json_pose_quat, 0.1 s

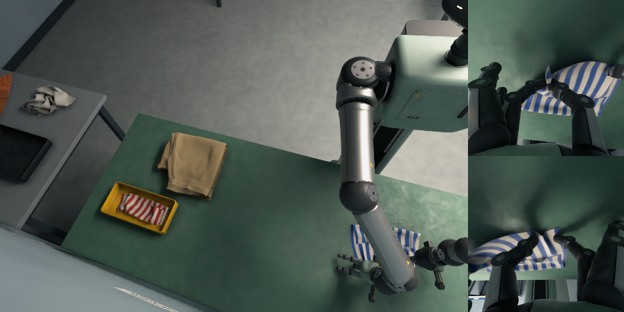R 514 -80 18, -34 0 -94, 1 -100 0, 24, tips 0 -21 144, 23 99 132, 0 20 146, -23 98 133. L 482 79 56, -2 -5 -100, 13 -99 5, 0, tips 0 13 145, 23 -78 145, 0 -5 145, -23 -77 146. Base. Camera 753 -423 1280, -45 -17 -88, -17 98 -10
{"right": {"position": [0.514, -0.080, 0.018], "rotation": [0.000, 0.985, 0.003, -0.174], "gripper": 0.024, "thumb": [0.000, -0.021, 0.144], "index": [0.023, 0.099, 0.132], "middle": [0.000, 0.020, 0.146], "ring": [-0.023, 0.098, 0.133]}, "left": {"position": [0.482, 0.079, 0.056], "rotation": [0.025, 0.998, 0.064, -0.014], "gripper": 0.000, "thumb": [0.000, 0.013, 0.145], "index": [0.023, -0.078, 0.145], "middle": [0.000, -0.005, 0.145], "ring": [-0.023, -0.077, 0.146]}, "base": [0.000, 0.000, 0.000]}

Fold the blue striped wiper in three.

{"right": {"position": [0.514, -0.079, 0.015], "rotation": [0.003, 0.985, 0.002, -0.174], "gripper": 0.016, "thumb": [0.000, -0.018, 0.144], "index": [0.023, 0.103, 0.129], "middle": [0.000, 0.015, 0.146], "ring": [-0.023, 0.103, 0.129]}, "left": {"position": [0.483, 0.078, 0.056], "thumb": [0.000, 0.001, 0.139], "middle": [0.000, 0.010, 0.137]}}
